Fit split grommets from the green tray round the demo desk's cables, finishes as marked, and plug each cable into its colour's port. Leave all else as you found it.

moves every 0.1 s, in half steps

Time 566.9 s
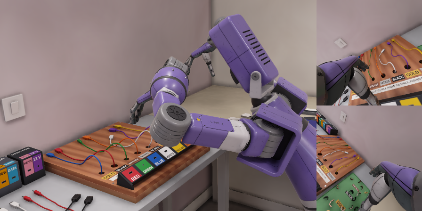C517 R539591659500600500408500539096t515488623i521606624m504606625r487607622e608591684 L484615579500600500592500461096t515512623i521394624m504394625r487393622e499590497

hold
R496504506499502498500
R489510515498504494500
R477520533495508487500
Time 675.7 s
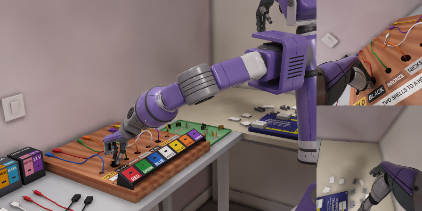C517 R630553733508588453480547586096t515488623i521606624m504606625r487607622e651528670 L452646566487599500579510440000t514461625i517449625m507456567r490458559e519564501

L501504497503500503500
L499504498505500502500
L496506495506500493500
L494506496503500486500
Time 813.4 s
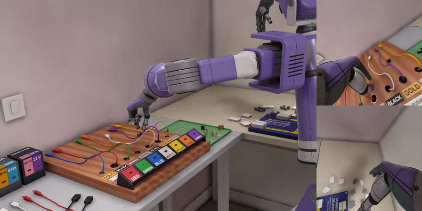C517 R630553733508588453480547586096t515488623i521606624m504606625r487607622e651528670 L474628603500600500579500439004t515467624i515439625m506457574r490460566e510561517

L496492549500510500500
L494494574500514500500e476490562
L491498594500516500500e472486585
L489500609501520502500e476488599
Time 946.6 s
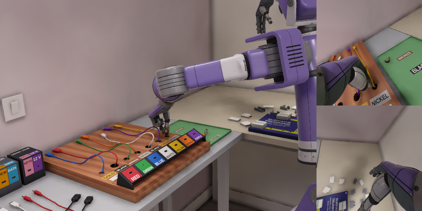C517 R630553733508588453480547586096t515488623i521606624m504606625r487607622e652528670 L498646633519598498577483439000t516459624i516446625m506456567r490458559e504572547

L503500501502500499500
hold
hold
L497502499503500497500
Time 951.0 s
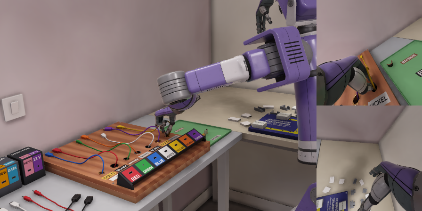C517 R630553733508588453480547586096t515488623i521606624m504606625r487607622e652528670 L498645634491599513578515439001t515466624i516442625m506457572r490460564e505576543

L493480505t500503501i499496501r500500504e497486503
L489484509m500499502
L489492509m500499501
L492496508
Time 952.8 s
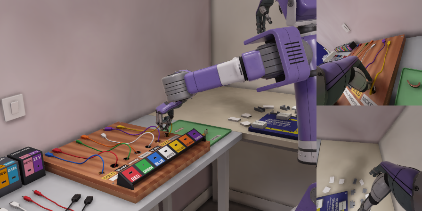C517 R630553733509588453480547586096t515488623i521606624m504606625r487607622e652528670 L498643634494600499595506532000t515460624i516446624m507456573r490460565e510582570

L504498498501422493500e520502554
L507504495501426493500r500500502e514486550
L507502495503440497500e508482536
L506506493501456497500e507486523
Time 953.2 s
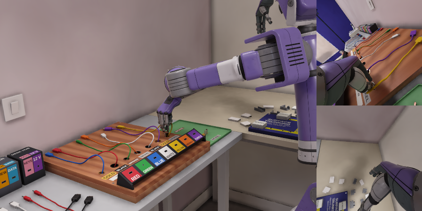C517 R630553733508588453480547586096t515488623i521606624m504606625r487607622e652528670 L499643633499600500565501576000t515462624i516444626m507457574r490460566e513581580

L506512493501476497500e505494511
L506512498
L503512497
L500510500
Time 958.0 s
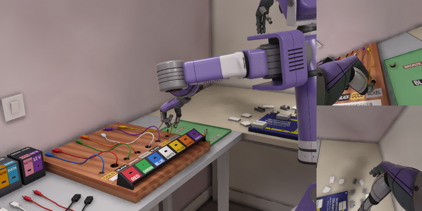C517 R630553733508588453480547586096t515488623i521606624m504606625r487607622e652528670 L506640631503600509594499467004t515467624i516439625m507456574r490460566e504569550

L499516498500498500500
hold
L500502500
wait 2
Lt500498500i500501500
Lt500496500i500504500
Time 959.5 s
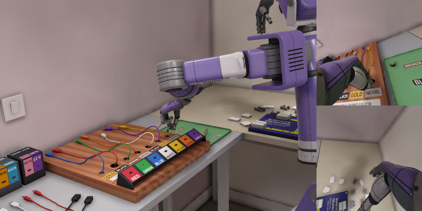C517 R630553733508588453480547586096t515488623i521606624m504606625r487607622e652528670 L505641631503600509595500468000t515461625i516445626m506456574r490460566e504569551

Lt500492497i501509497m500500499r500500499
Lt501487495i502514495m500500497r500500497
Lt501484495i503515495
Lm500500497r500500497
Lm500500497r500500497
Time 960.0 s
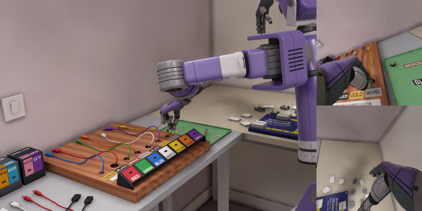C517 R630553733508588453480547586096t515488623i521606624m504606625r487607622e652528670 L505641631503600509595500468000t516462626i518447626m507456571r490460563e504569551

Lm500500497
Lt500484494i501515494m500500497r500500497
L496500502m500500497
L490498506500502500500m500500497r500499497
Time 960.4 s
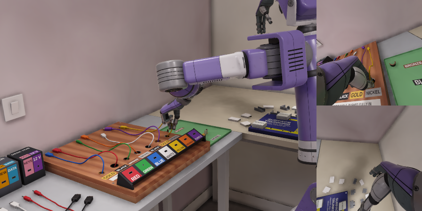C517 R630553733508588453480547586096t515488623i521606624m504606625r487607622e652528670 L505641631503600509595500468000t515461625i517446626m507456567r490460559e504569551

L480494510500504500500m500500497
L471494514500506500500m500500497r500499498
L467498516500506500500m500499498r500499499
L467502514500506500500r500499499
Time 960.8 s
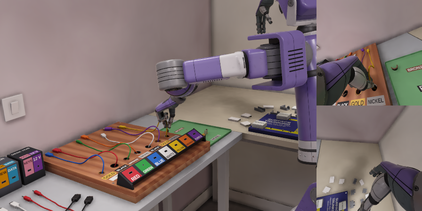C517 R630553733508588453480547586096t515488623i521606624m504606625r487607622e652528670 L500640634504600508593500464000t515461625i516446626m507456563r490458557e504568551

L476504510r500498499
L485504506500502500500
hold
hold
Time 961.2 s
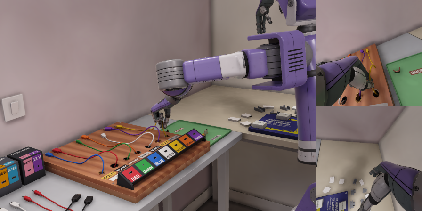C517 R630553733508588453480547586096t515488623i521606624m504606625r487607622e652528670 L496640635504600508592499462000t515461625i516446626m507455563r490457556e504568551

hold
hold
hold
Lt501486495i502514495r500501501
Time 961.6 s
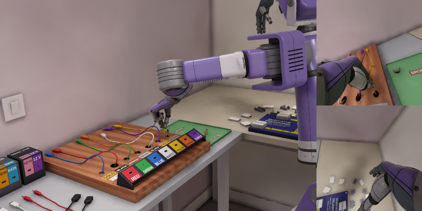C517 R630553733508588453480547586096t515488623i521606624m504606625r487607622e652528670 L496640635504600508592500462000t515461625i516446626m507455563r490457556e504568551

Lt500493497i501506497m500501504r500502504
Lt500502499i500497499m500500507r500503507
Lt500506499i499493499m500501510r500501505
Lt500507500i499493500r500501506
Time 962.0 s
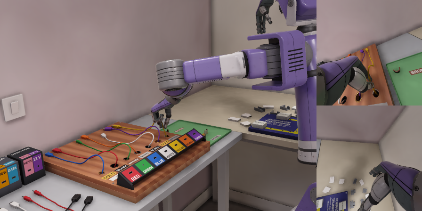C517 R630553733508588453480547586096t515488623i521606624m504606625r487607622e652528670 L496641635504600508592499462000t515464624i516443625m507456570r490459562e504568551

Li499495500
Lt500501500
Lr500500501
L500498500
L500490500
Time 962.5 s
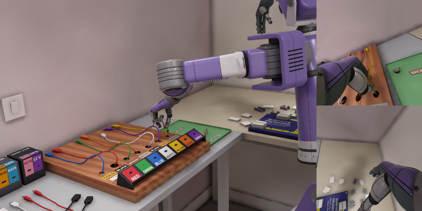C517 R630553733508588453480547586096t515488623i521606624m504606625r487607622e652528670 L496640635504600508592500462005t515468624i515439625m507456574r490460566e504568551

L500478500
L500466500
L499466498
L499474498
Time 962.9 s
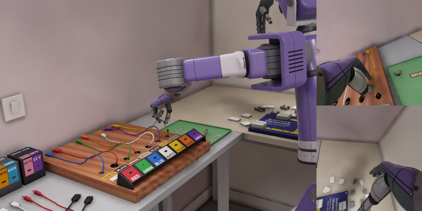C517 R630553733508588453480547586096t515488623i521606624m504606625r487607622e652528670 L496634635504600508592500462005t515468624i515439625m507456574r490460566e503566550

L500482500
Le499492498
hold
hold
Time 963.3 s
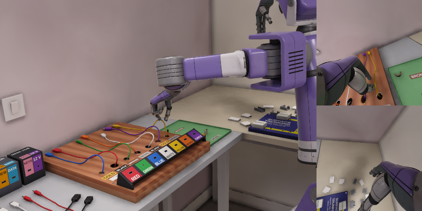C517 R630553733508588453480547586096t515488623i521606624m504606625r487607622e652527670 L496632635504600508592500462005t515468624i515439625m507456574r490460566e503565549

hold
L505488502500502500500
L519476509498504501500
L553476524497506503500
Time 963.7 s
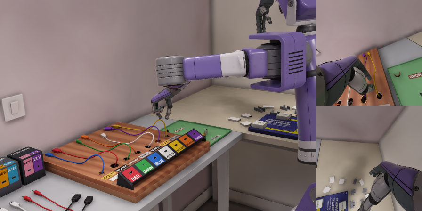C517 R630553733508588453480547586096t515488623i521606624m504606625r487607622e652528670 L498629636504600508592500461005t515468624i515439625m507456574r490460566e503564550

L587484538495510504500e503492559
L610494547494512502500e510498582
L618502551494512502500e518504596
L618518549496510506500e526512604
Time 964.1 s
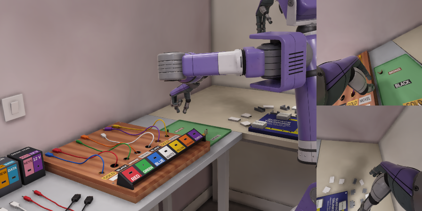C517 R630553733508588453480547586096t515488623i521606624m504606625r487607622e652527670 L520628645502600504588500453005t515468624i515439625m507456574r490460566e505564566

L601536540497508508500e533524595
L585554534500508511500e536538582
L567564526505506511500e538544566
L554566521505504511500e537546554
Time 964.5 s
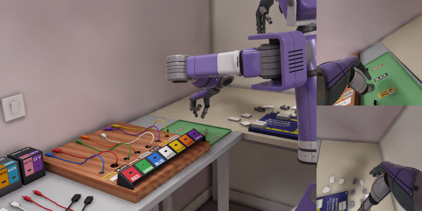C517 R630553733509588453480547586096t515488623i521606624m504606625r487607622e652528670 L539638652494600504585507449005t515468624i515439625m507456574r490460566e513571585

L546558518506502510500e536542546
L532546510505502507500
L520528507502502504500
L508510503501500502500
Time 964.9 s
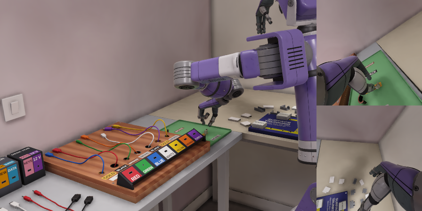C517 R630553733508588453480547586096t515488623i521606624m504606625r487607622e652528670 L546648656489599507584513447005t515468624i515439625m507456574r490460566e519578592

hold
L498500501
hold
hold
L500504500
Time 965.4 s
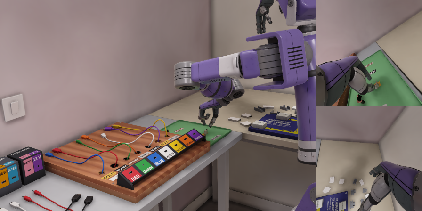C517 R630553733508588453480547586096t515488623i521606624m504606625r487607622e652528670 L546649656489599507584514448005t515468624i515439625m507456574r490460566e520579592

L500508500
L500518500
L498524501
L500524500
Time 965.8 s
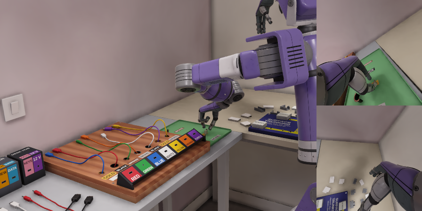C517 R630553733508588453480547586096t515488623i521606624m504606625r487607622e652528670 L546652656489599507584514448005t515468624i515439625m507456574r490460566e520580592

L500522500
L500516500
hold
L500504500
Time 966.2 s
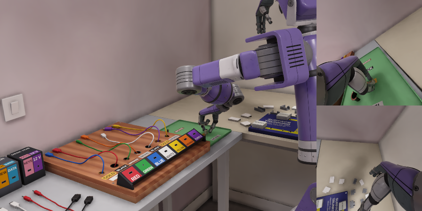C517 R630553733508588453480547586096t515488623i521606624m504606625r487607622e652528670 L546655656489599507584514448005t515468624i515439625m507456574r490460566e521582592

L500502500
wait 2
Lt500495500i500504500
hold
Lt500495500i501504500
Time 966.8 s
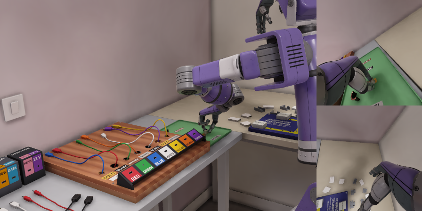C517 R630553733508588453480547586096t515488623i521606624m504606625r487607622e652528670 L546655656489599507584514448000t515464624i516442625m507456574r490460566e521583592

Lt500496500i501504500
Lt500496500i501504500
Lt500496500i500504500
Lt500499500i500501500
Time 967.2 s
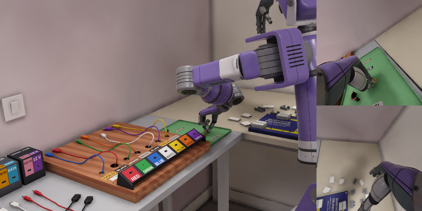C517 R630553733508588453480547586096t515488623i521606624m504606625r487607622e652528670 L546655656489599507584514448000t515461625i516445626m507456574r490460566e521583592

Lt501495498i501505498m500500499r500500499
Lt501494498m500500497r500500497
Lt501493498i501506498
Lm500500497r500500497
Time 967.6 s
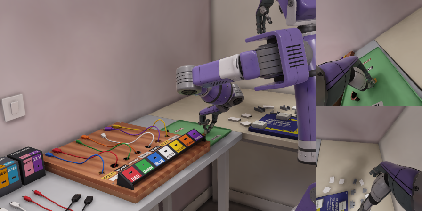C517 R630553733508588453480547586096t515488623i521606624m504606625r487607622e652528670 L546655656489599507584514448000t515460624i517446625m507456572r490460563e521583592

Lt500494498m500500497r500500497
Lm500500497
Li500506498m500500497r500499498
hold
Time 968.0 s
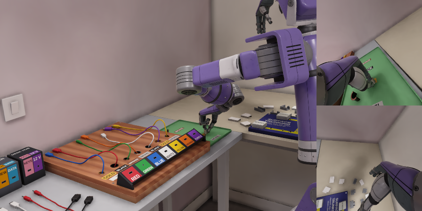C517 R630553733508588453480547586096t515488623i521606624m504606625r487607622e652528670 L546655656489599507584514448000t515459624i517446625m507456568r490459560e521583592

hold
L500498500
L500494500
L500484500e497486503
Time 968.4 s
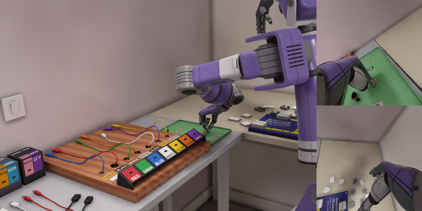C517 R630553733508588453480547586096t515488623i521606624m504606625r487607622e652528670 L546655656489599507584514448000t515459624i516446625m507456567r490459560e521582592

L500476500e495480504
L493460494499500498500
L481440486496498495500
L465422473494498492500
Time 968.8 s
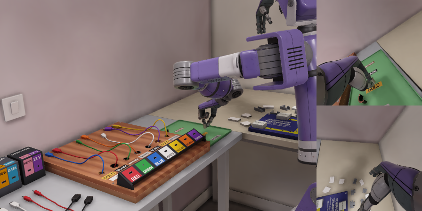C517 R630553733508588453480547586096t515488623i521606624m504606625r487607622e652528670 L544646654490599506585512448000t515459624i516446625m507456567r490459560e518577590

L450410462493498488500e453438437
L434416449494496490500e452438420
L423434439496494495500e457452407
L415458429500492500500e465470395
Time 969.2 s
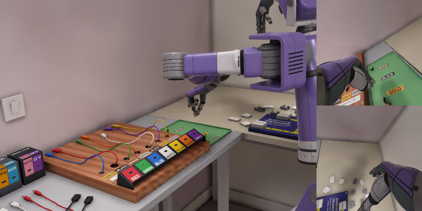C517 R630553733508588453480547586096t515488623i521606624m504606625r487607622e652528670 L531629644496600502587504450000t515459624i516446625m507456567r490459560e507565573

L408480423503490507500e474486390
L413496426505490511500e484496398
L420502431505490511500e492500406
L437500448504492509500e497502425
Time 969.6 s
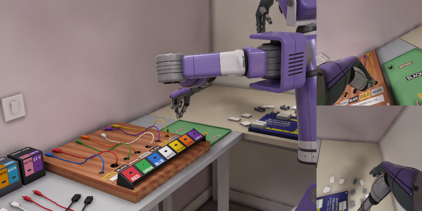C517 R630553733508588453480548586096t515488623i521606624m504606625r487607622e652528670 L512626628490599505589511457000t515459624i516446625m507456567r490459560e503563551

L457500464503496507500e502498452
L477502481502498504500e501498476
hold
hold
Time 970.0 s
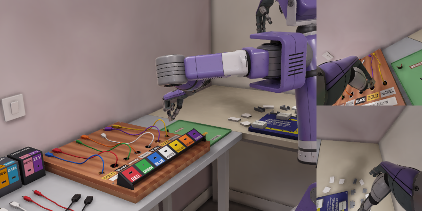C517 R630553733508588453480547586096t515488623i521606624m504606625r487607622e652528670 L506626623487599506590515459000t515459624i516446625m507456567r490459560e503563543

hold
hold
L499506503503500503500
L496512506507498506500
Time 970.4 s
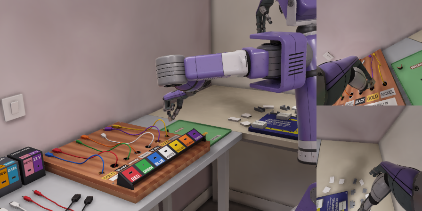C517 R630553733508588453480547586096t515488623i521606624m504606625r487607622e652528670 L505627624485599508590517459000t515459624i516446625m507456567r490459560e503563544

L492524512513498510500
L490536517519498514500
L491548515516498513500
L493554509510498509500
